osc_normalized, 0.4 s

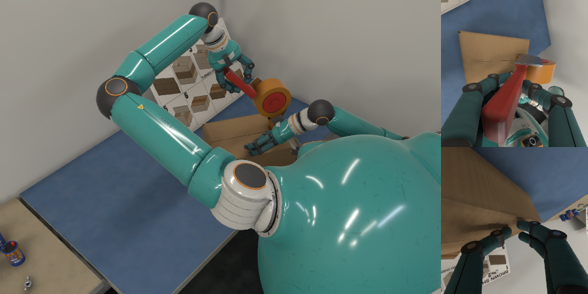R 394 71 942, 31 71 -64, -75 59 29, 9, tips 0 -13 144, 12 12 144, -12 14 146. L 467 89 1128, 2 -43 -90, 0 -90 43, 17, tips 0 20 145, 12 -14 146, -12 -14 146. Base. Camera -433 412 1786, 70 -20 -69, -28 -96 0

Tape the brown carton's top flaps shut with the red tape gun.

[-0.002, -0.001, -0.001, 0.000, 0.000, 0.000, 0.72, 0.000, -0.011, 0.005, 0.000, 0.024, 0.013, 0.000, 0.000, 0.000, 0.002, 0.372, -0.073, -0.131, -0.004, -0.001, 0.97, 0.000, 0.000, 0.000, 0.000, 0.000, 0.000, 0.000, 0.000, 0.000, 0.000, 0.000, 0.000]
